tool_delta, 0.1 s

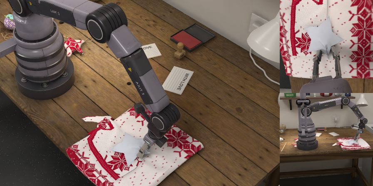R 0 1062 824, -27 94 21, 61 0 79, 30. Camera 1099, -1 71 71, 100 1 0

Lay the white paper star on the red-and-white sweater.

R504499473500500500539
